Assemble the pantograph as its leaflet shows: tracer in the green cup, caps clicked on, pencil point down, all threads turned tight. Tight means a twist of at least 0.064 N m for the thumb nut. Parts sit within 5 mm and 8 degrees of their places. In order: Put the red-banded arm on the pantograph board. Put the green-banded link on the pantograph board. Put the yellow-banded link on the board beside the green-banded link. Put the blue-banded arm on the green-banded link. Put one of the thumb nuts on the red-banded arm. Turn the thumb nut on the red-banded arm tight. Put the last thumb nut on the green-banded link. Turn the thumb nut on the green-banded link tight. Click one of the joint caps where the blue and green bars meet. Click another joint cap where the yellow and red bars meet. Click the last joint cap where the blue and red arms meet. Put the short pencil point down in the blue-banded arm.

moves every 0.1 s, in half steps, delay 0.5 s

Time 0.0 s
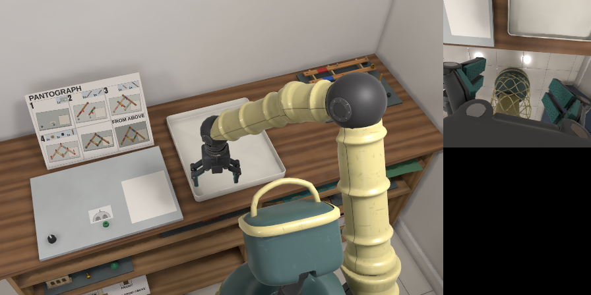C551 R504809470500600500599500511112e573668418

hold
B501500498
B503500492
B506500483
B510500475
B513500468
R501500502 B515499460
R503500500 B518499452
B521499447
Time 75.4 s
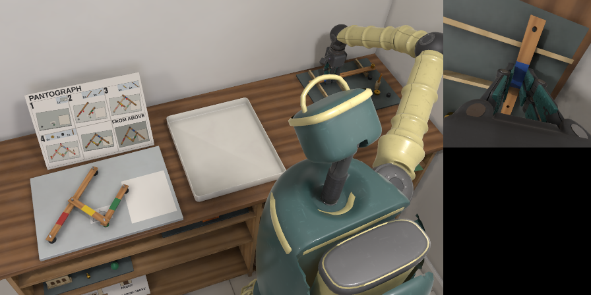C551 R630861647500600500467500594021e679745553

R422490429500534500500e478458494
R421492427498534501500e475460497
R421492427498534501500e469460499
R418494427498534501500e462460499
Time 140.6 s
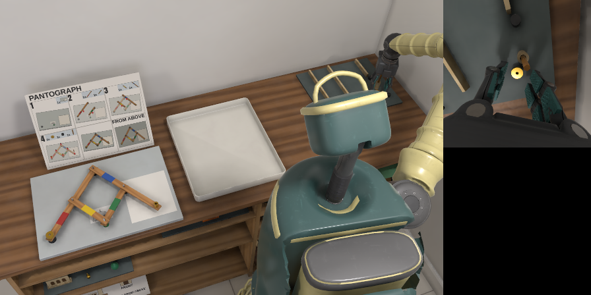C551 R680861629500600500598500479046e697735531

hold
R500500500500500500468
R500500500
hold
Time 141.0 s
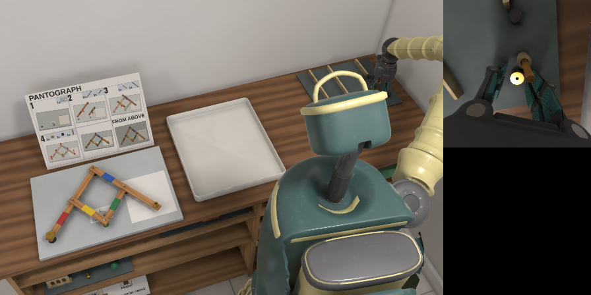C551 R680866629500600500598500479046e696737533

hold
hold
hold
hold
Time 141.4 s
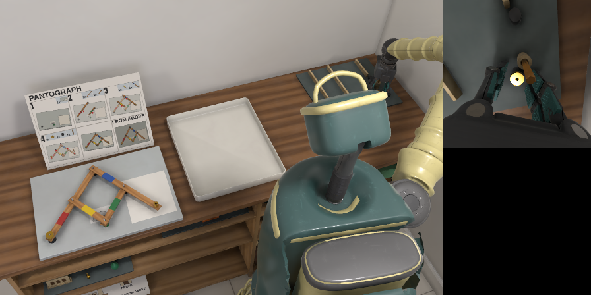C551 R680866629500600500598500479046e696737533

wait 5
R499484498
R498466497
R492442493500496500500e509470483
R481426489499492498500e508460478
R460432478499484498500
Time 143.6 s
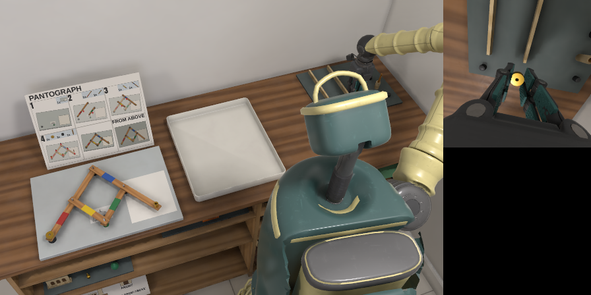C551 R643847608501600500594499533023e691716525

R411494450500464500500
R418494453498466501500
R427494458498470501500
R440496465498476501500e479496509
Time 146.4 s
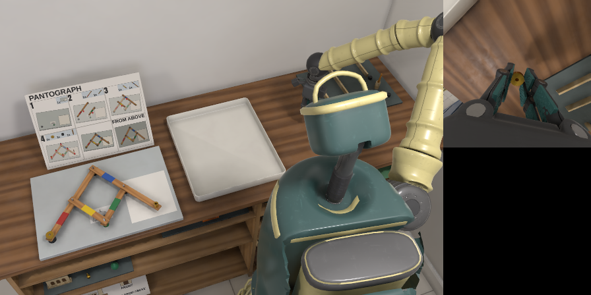C551 R595844581500600500552500585023e672709530

R497498500 B500500553
B500500560
B500500565
B500500569
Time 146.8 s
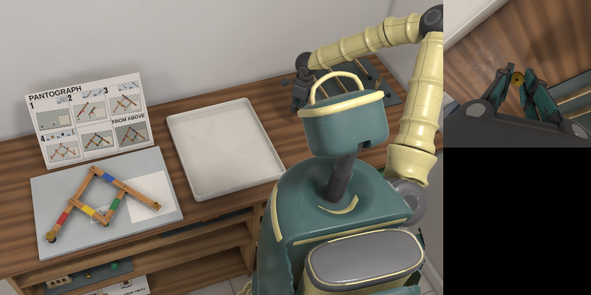C551 R580844582500600500545500589023e658709539

R499500498 B500500574
B500500577
B500500579
R499498498 B500500581
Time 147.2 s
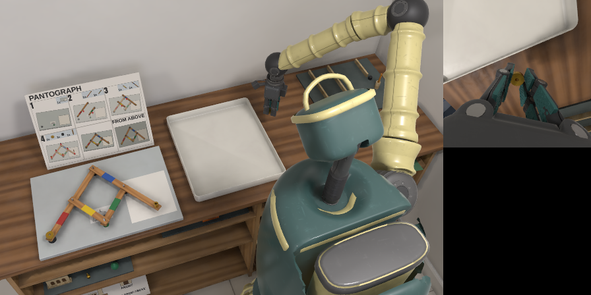C551 R554844580500600500532500595023e639709548

B500500582
R499498498 B500500581
B500500580
B500500579
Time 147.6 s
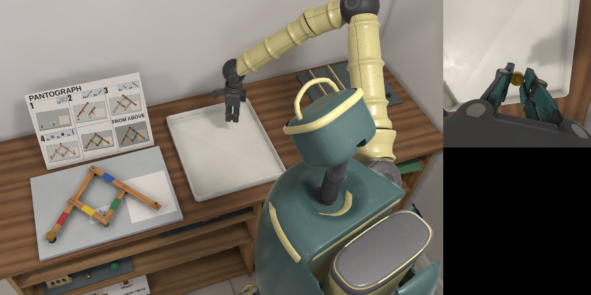C551 R509845567500600500507500600023e595709559

B500500576
B500500572
B500500568
B500500563
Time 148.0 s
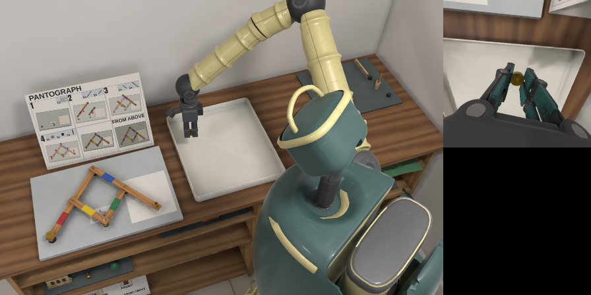C551 R475844548500600500485500599023e565708559

B500500557
B500500551
R501498502 B500500545
B500500537
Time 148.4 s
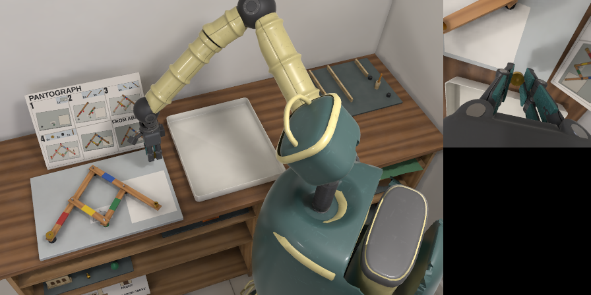C551 R443844520500600500462500593023e529708551

R503500500 B500500529
R503500500 B500500522
R501498502 B500500514
R501498502
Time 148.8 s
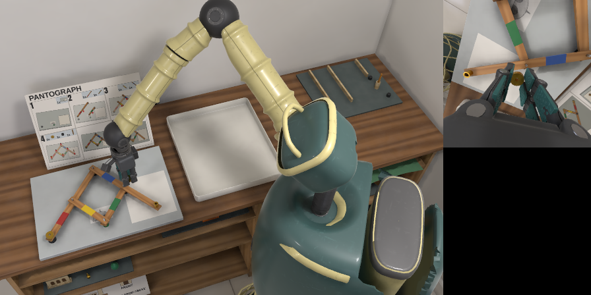C551 R424844493500600500446500584023e503708540

hold
R501500502
hold
hold
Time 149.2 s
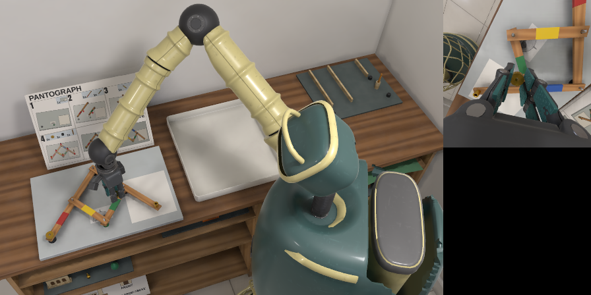C551 R416844478500600500438500578023e490708532

hold
R499500496500496500500
R497502490500492500500
R494502482500484500500
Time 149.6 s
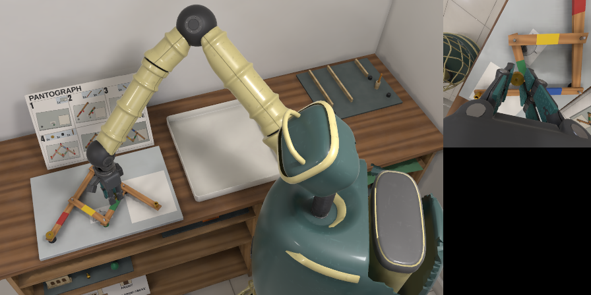C551 R416844477500600500438500578023e490708532

R493504475500476500500
R491506469500470500500
R489506466500466500500
R487506464500466500500e479520493
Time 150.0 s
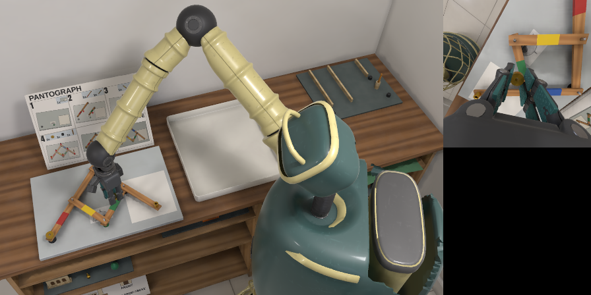C551 R416845477500600500436500577023e490709532

R489506463498466501500e481522495
R489508463498464501500e478520492
R487506464500466500500e479518489
R489506466500468500500e479518489
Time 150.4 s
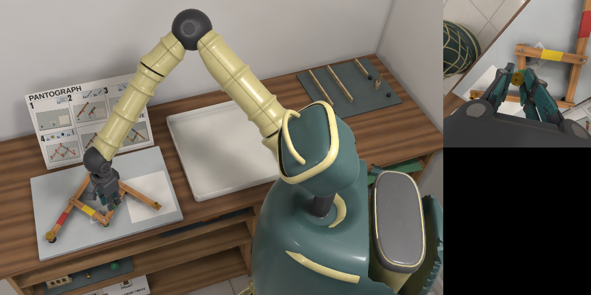C551 R414846471500600500422500563023e486711530

R490508467498468501500e481516489
R492506473498472501500e484514489
R494506476500478500500e485514491
R494506482500484500500e488512494
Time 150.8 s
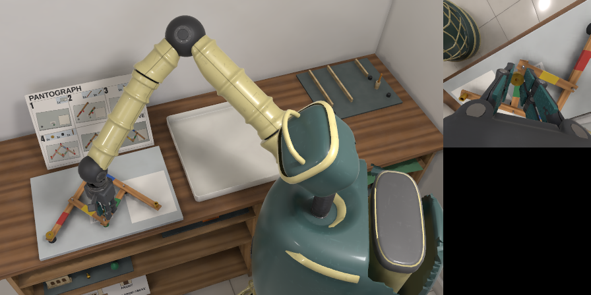C551 R411847462500600500407500537023e480716527

R496506488500490500500e491508495
R499506493500494500500e495506496
R500506497
R500502497500498500500
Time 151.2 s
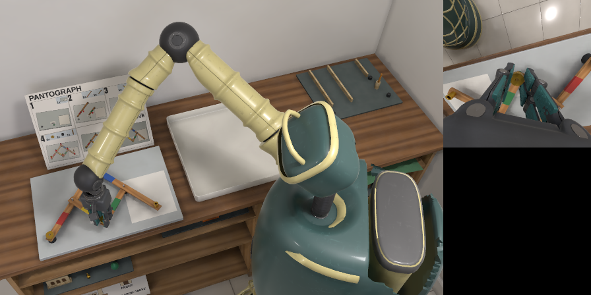C551 R409849457500600500402500519023e477718525

hold
R500500500
hold
hold
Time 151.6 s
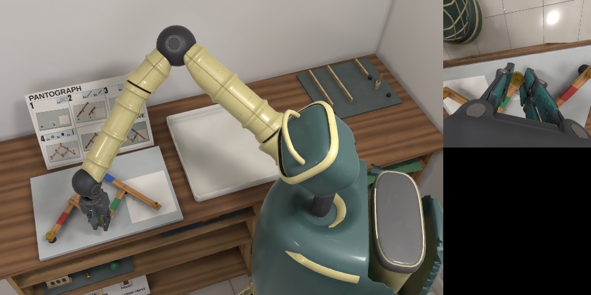C551 R408850455500600500401500511023e475720524

hold
R500498497
hold
hold
hold
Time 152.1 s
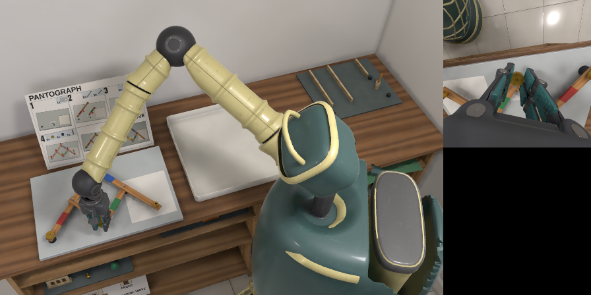C551 R408851454500600500401500511023e475721524

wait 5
R499500506
R498500517
R496500528
R499502534501500502500
R499504528
R498506520
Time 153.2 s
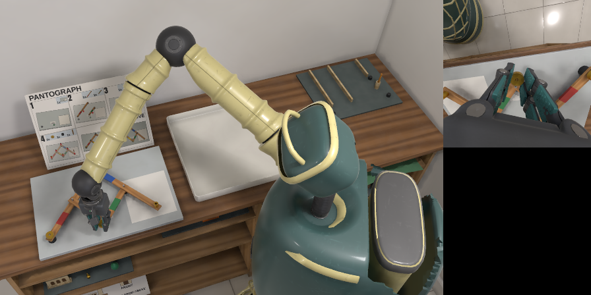C551 R408851454500600500401500511023e475721524

R497508510
R500508503e498510507
hold
hold
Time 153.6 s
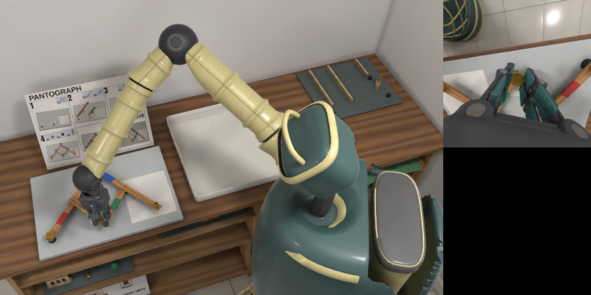C551 R408851460500600500401500511023e477721527

hold
R500504497
R502508499
R500512500
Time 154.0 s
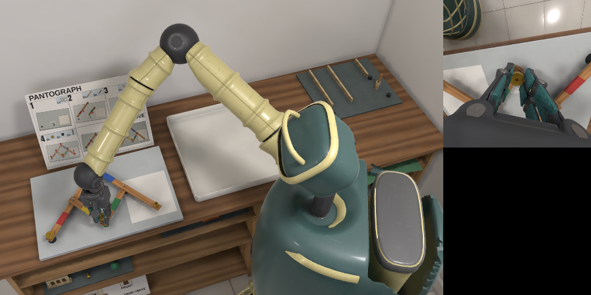C551 R407853463500600500401500511023e477722529

R500514500
R500512500
R500508500
hold
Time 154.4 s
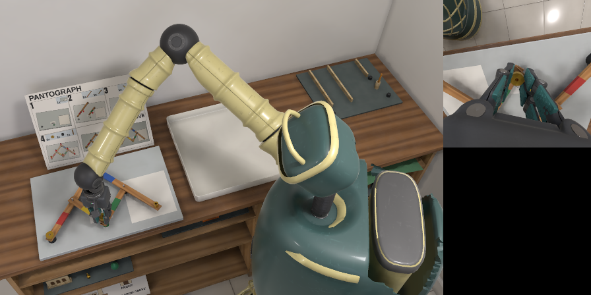C551 R407854462500600500401500511023e477723528

hold
hold
R500504500500542500500
R500504500500584500500e495476471
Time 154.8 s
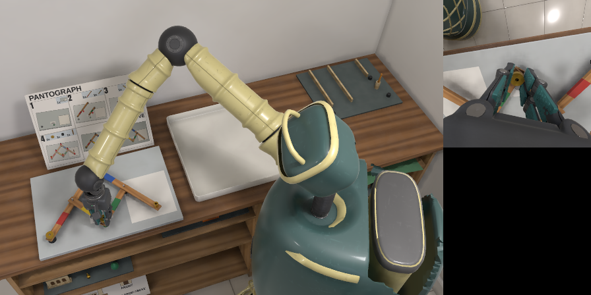C551 R407856463500600500401500511023e476724528

R499504498500598500500
R499504498500598500500
R500504500500600500500e493466455
R500504500500600500500
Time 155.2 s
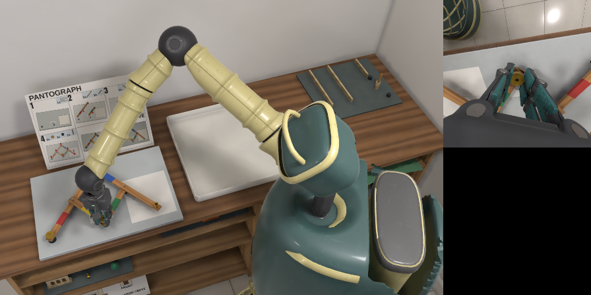C551 R407856463500600500401500515023e475722527

R500504500500600500500
R499502498502598499500e492464438
R500502497502598499500
R502502499500600500500e493466432
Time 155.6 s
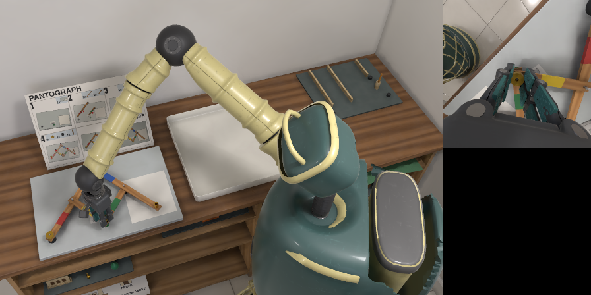C551 R407856463500600500437500577023e475715518

R502502499500600500500
R500502500500600500500e493474429
R499502498502598499500
R499502498500598500500e495480428
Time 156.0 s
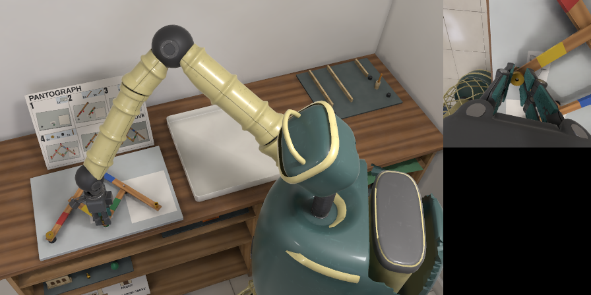C551 R407856463500600500507500600023e473707505

R499502498500598500500
R499502498500598500500
R499500498500600500500e496486427
R499500498501592502500
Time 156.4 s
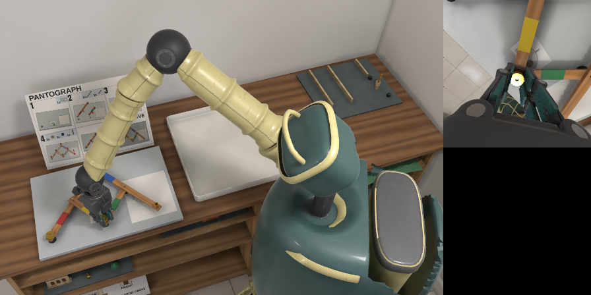C551 R407856463500600500574501567023e472701491

R499500498501556502500
R499500498500520500500
Re500500503
hold
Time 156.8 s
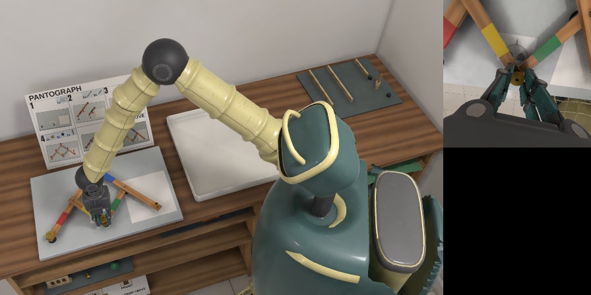C551 R407856463500600500600500499023e472697476

hold
R499500498501498502510
hold
hold
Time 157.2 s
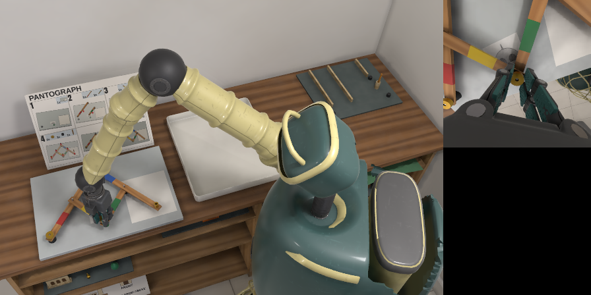C551 R407856463500600500593500464023e471697470

hold
R502500499500492500500
R502500499500454500500
R502500499500414500500e502510564
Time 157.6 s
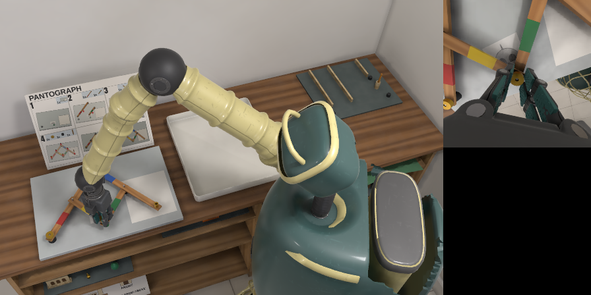C551 R407856463500600500593500464023e471697470

R501500502500398500500
R501500502502394499500
R499500498502396499500e503522579
R499500498500396500500
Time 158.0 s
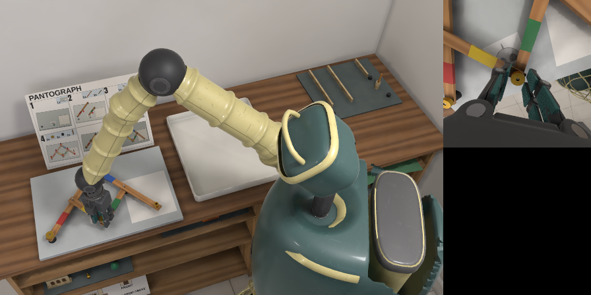C551 R407856462500600501596501472033e471697472

R501500502499394498500
R501500502500394500500e505532575
R500500497500396500500
R500500497500396500500e506538569
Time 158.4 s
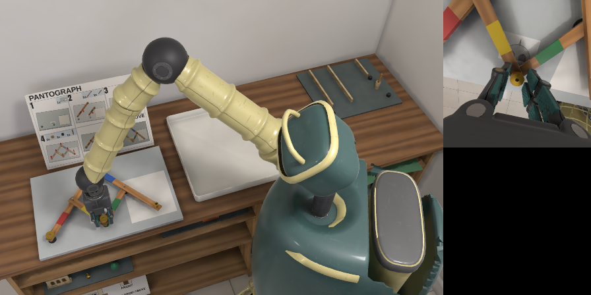C551 R408856463500600500593500538033e472699484

R500500500500394500500
R501500502500394500500e505542562
R500498500500394500500
R502500499500394500500e505542552
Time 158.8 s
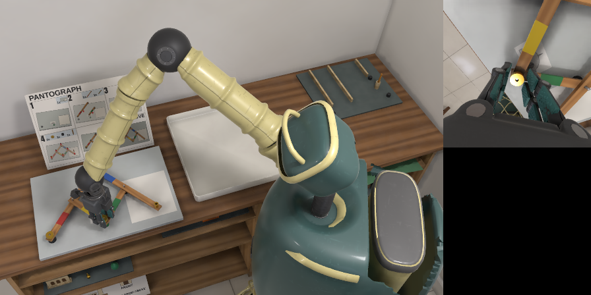C551 R408856463500600500526500596033e473707505

R500500497500396500500
R500500500501396502500e505540542
R499500498501394502500
R500500500500394500500e504536535
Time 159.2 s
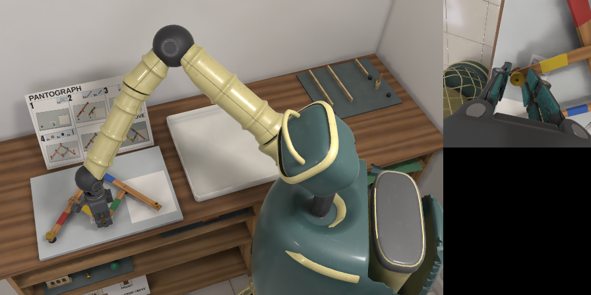C551 R407856463500600500448500585033e475716519

R502500499500394500500
R502500499500394500500e504534528
R500500500502396499500
R500500500500400500500e503532523
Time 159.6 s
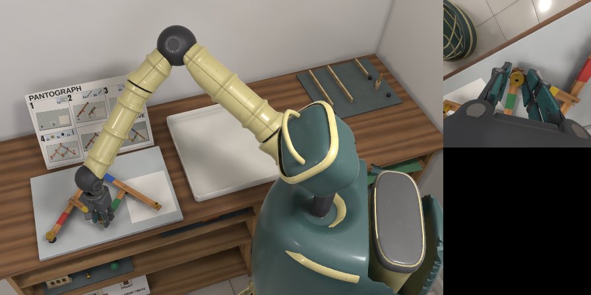C551 R407856463500600500402499521033e476724528

R500500497500400500500
R500500500500402500500e503528520
R499498498500434500500
R500502500500474500500
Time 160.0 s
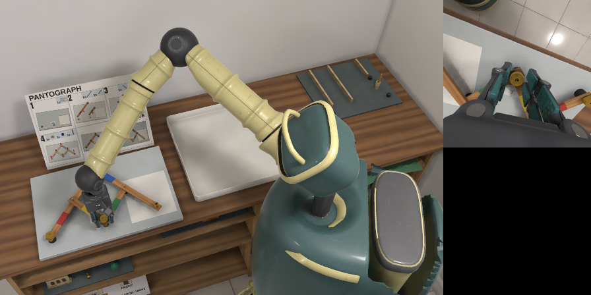C551 R408856462500600500417500444033e477731534

R502500499
R502498499500500500481
R500498500
hold
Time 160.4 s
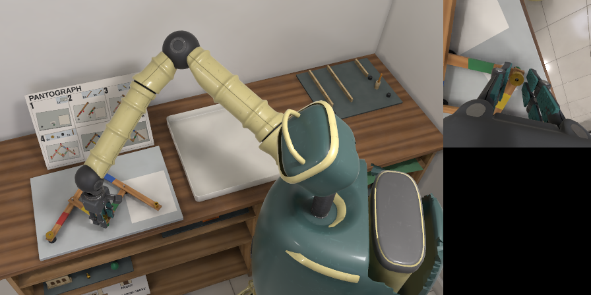C551 R407856462500600500476500403033e477737538

hold
R500500500500504500500
R500500500500536500500
R499500498500576500500e497482487
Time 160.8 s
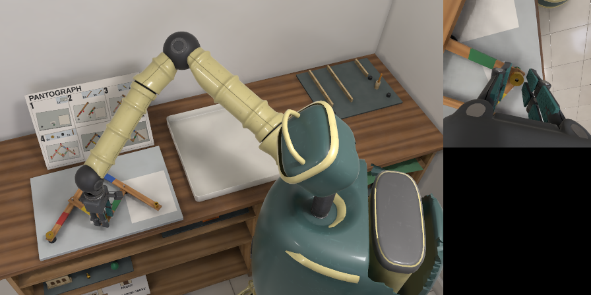C551 R407856462500600500482500402024e477737539

R499500498500596500500
R502500499501602502500e497474480
R502500499501602502500
R500500500500602500500e496476478
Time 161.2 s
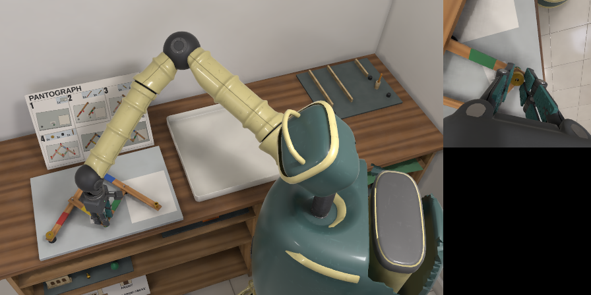C551 R407856463500600500477500403022e477736538

R500500500499602498500
R499500498500604500500
R500500500500606500500e495464464
R500500500500606500500e496468465
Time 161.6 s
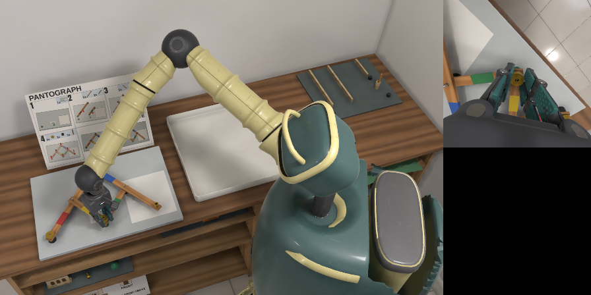C551 R407856462499600500418500443022e477730534

R500500500500606500500
R502500499500606500500e493462455
R500500497500606500500
R499500498500606500500e494462447
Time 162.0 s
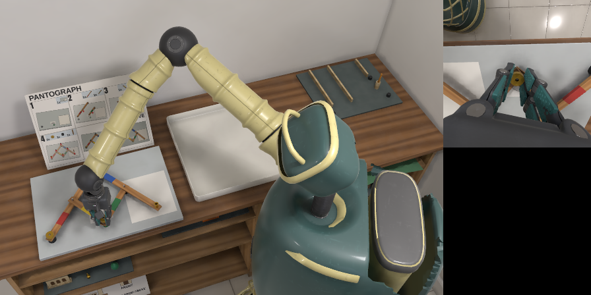C551 R407856462500600500402500519022e476723527

R500500500500606500500
R500500500500606500500e495462438
R499500498500606500500
R499500498500606500500e494466431
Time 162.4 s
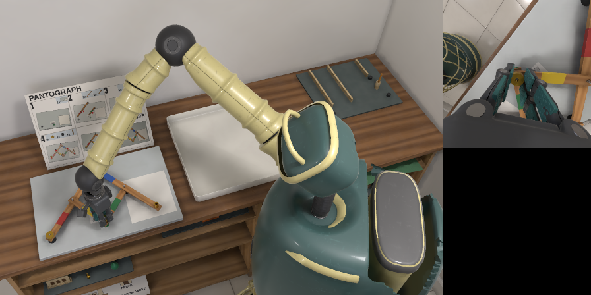C551 R407856462500600500438500578022e475717520

R499500498500606500500
R499500498500606500500e495472428
R499500498500606500500
R499500498500606503500
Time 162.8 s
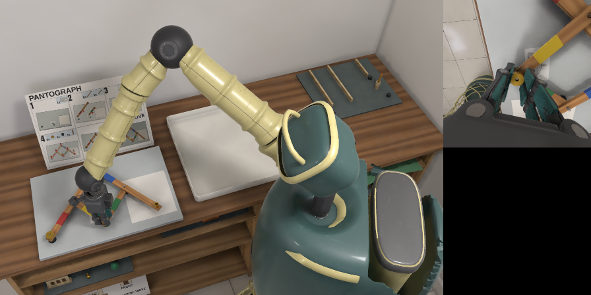C551 R407856463500600500525500597022e473706503

R500500497501606502500e498482426
R499500498500606500500
R499500498498606501500
R498500497498604501500
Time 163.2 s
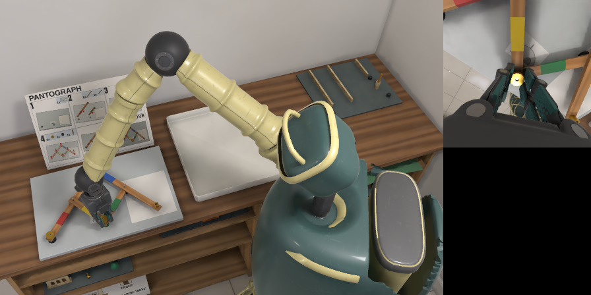C551 R407856463500600500582500557022e472701492

R499500498501580502500
R499500498501538502500
hold
R499500498
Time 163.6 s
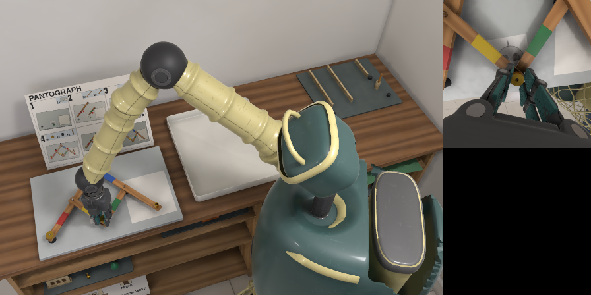C551 R408856463500600500595500469022e471697471

hold
R499500498500500500510
hold
hold
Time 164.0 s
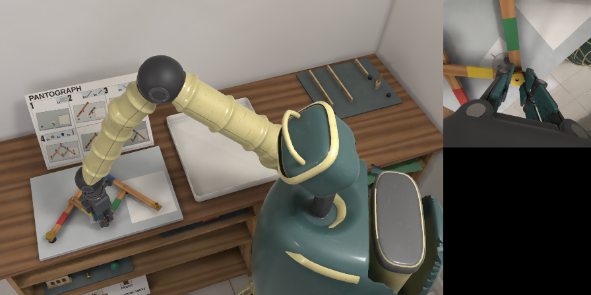C551 R408856463500600500570500428022e471696463

hold
R502500499500496500500
R500500500500466500500e501500530
R500500500500426500500
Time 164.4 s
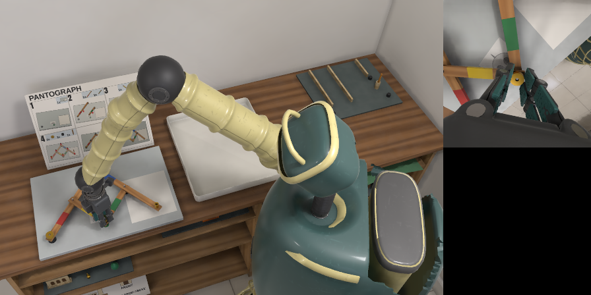C551 R407856462500600500569500428032e471696463

R501500502500402500500e503506569
R500500500500396500500
R500498497500398500500e504512573
R502498499500398500500
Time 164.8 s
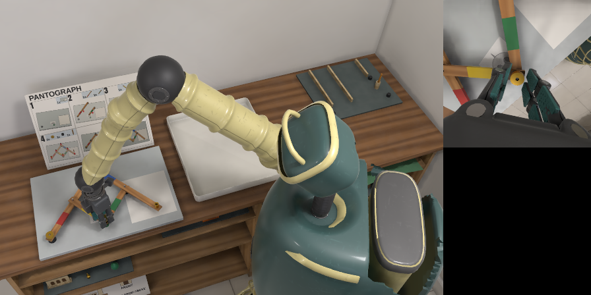C551 R407856462500600500573500432033e471696465

R500500500500396500500e503520576
R500502500500396500500
R500502500500398500500e503530576
R500500500500398500500
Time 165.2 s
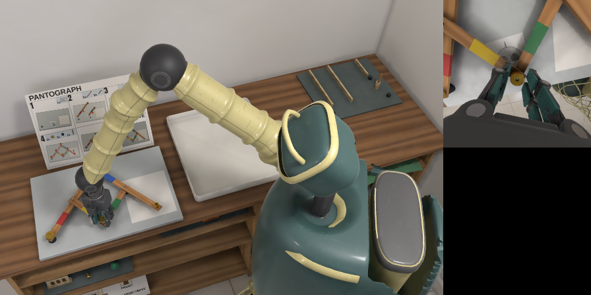C551 R407856462500600500600500498033e472698481

R502498499500396500500e505534572
R502500499500396500500e506538569
R500500500500398500500e505540565
R500500500500398500500e505540562
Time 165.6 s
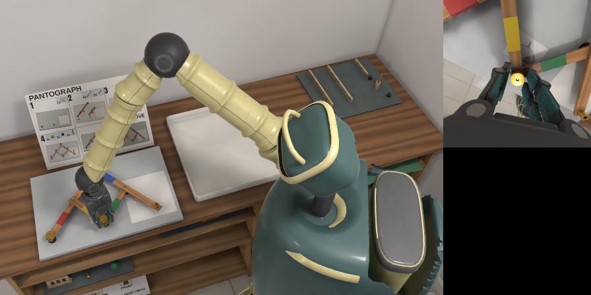C551 R407857462500600500571500570033e472703497

R500500500501396502500e506540556
R502502499501396502500
R502500499500398500500e506538546
R500500497502398499500
